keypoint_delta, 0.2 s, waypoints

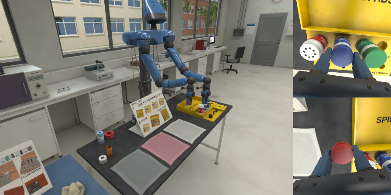R 392 684 1447, 0 100 0, 56 0 83, 51. L 564 707 1509, 0 100 0, 74 0 68, 51. Base. Camera 832, -1 39 92, 100 3 0

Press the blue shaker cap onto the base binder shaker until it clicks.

R501501499505499509494499492 L500506500493500493508500506 B500500500
